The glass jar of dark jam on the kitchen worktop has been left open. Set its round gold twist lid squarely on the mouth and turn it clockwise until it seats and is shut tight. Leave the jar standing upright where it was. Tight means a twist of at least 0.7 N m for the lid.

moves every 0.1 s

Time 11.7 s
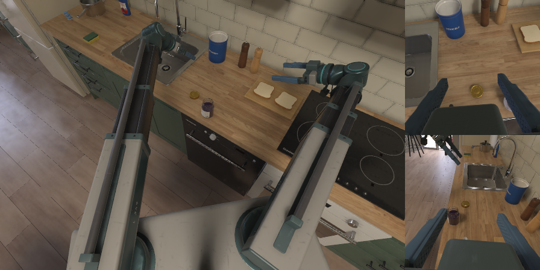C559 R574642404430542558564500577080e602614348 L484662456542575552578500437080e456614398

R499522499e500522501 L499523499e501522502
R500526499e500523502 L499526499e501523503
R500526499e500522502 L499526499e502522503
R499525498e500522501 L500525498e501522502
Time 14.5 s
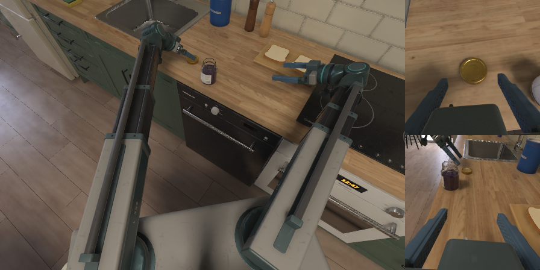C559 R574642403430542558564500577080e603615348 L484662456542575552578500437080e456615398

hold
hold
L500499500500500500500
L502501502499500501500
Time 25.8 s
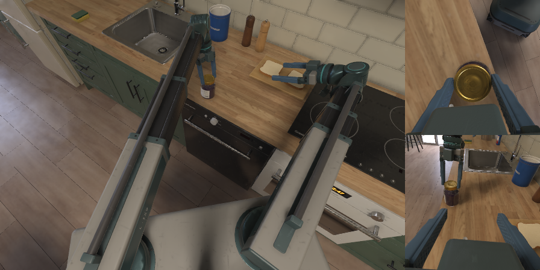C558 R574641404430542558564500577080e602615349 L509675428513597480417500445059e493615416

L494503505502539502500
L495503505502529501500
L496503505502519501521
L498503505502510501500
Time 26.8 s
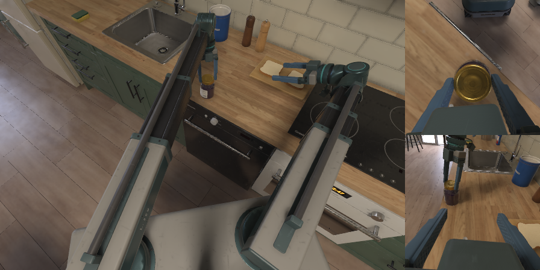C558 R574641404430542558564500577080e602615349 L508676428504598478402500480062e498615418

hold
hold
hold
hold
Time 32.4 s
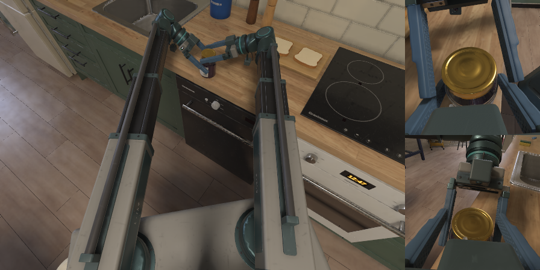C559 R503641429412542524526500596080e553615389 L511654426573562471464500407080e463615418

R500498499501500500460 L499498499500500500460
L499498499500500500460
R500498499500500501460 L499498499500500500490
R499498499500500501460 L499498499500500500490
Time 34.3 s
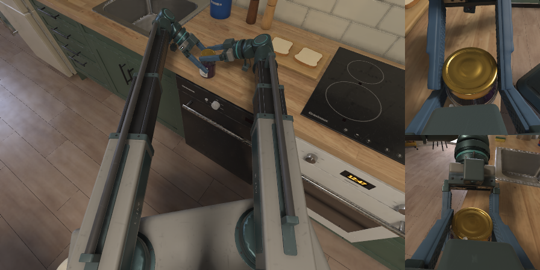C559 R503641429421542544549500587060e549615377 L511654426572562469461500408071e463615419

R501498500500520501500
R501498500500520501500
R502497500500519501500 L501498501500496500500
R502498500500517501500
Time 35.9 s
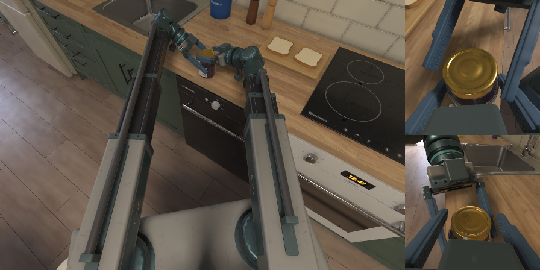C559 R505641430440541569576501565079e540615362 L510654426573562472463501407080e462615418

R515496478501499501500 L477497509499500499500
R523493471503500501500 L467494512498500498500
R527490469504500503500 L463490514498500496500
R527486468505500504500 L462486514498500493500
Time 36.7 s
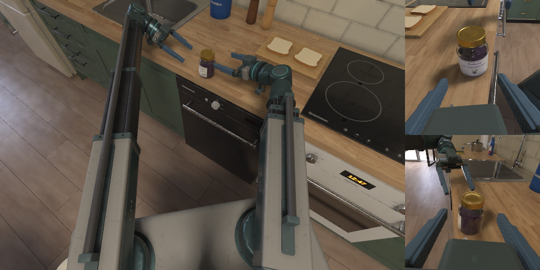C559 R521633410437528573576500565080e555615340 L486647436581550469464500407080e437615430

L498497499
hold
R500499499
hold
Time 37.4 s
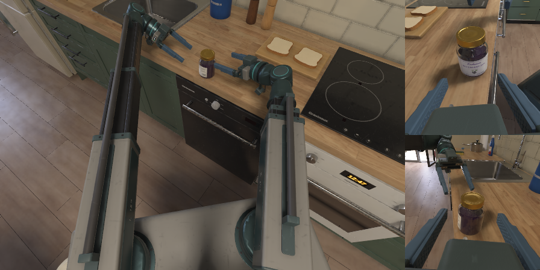C559 R521633410437528573576500565080e555615340 L486647436581550469464500407080e437615430

done
